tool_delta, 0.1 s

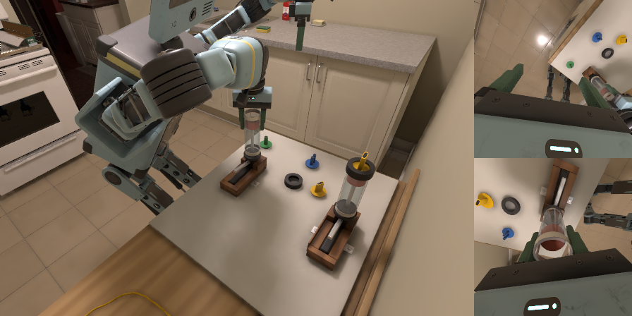R 32 451 694, 0 100 1, -99 0 14, 51. L 207 279 948, 0 100 0, -21 0 -98, 110. Base. Camera 657, -2 64 76, 100 4 0

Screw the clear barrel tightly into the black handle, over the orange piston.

R501500501500501477513 L500500500 B500500500
